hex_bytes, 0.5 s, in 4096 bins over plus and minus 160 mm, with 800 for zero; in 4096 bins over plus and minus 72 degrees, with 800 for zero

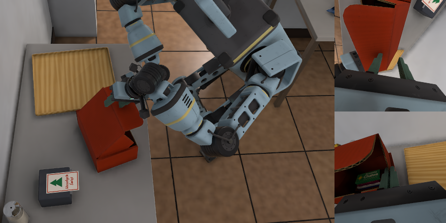R -90 1108 806, -86 34 -38, -40 2 92, 3. L -64 999 714, -49 86 15, -85 -43 -31, 43. Base. Camera 1221, 9 82 57, 99 -11 0

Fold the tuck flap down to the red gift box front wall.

800800800800800800F5489D81696E8197D378AA1F800800800
